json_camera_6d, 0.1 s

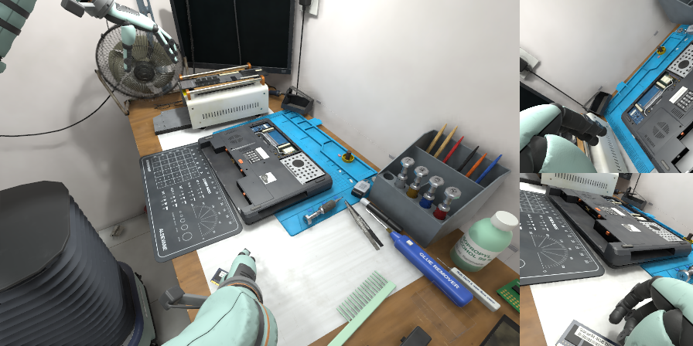R -58 194 472, -37 53 77, 46 -61 64, 26, tips 13 12 91, 13 66 92, 5 36 62. L -233 -237 560, 2 73 68, -87 35 -35, 81, tips 13 10 103, 18 -89 104, 3 -90 105. Camera 477, -2 -73 -68
{"right": {"position": [-0.058, 0.194, 0.472], "rotation": [-0.808, -0.589, 0.015, 0.459, -0.613, 0.644], "gripper": 0.026, "thumb": [0.013, 0.012, 0.091], "index": [0.013, 0.066, 0.092], "middle": [0.005, 0.036, 0.062]}, "left": {"position": [-0.233, -0.237, 0.560], "rotation": [0.491, 0.589, -0.642, -0.871, 0.347, -0.348], "gripper": 0.081, "thumb": [0.013, 0.010, 0.103], "index": [0.018, -0.089, 0.104], "middle": [0.003, -0.090, 0.105]}}

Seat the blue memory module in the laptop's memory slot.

{"right": {"position": [-0.058, 0.202, 0.485], "rotation": [-0.809, -0.587, 0.016, 0.458, -0.614, 0.643], "gripper": 0.026, "thumb": [0.013, 0.012, 0.091], "index": [0.014, 0.066, 0.092], "middle": [0.005, 0.036, 0.062]}, "left": {"position": [-0.233, -0.237, 0.560], "rotation": [0.491, 0.589, -0.642, -0.871, 0.347, -0.348], "gripper": 0.081, "thumb": [0.013, 0.010, 0.103], "index": [0.018, -0.089, 0.104], "middle": [0.003, -0.090, 0.105]}}
